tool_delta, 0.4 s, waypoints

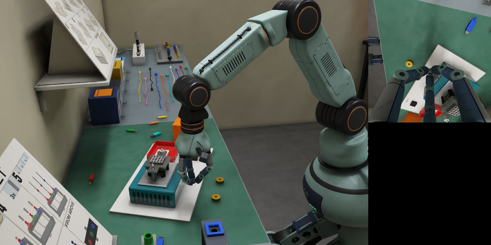R 5 552 826, 0 100 0, -97 0 24, 9, tips 0 -11 146, 12 6 146, -11 7 146. Base. Camera 1469, -2 42 91, 100 4 0

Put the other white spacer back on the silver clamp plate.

R486579460500500499491t500507497i491495495m509495495 B500500500
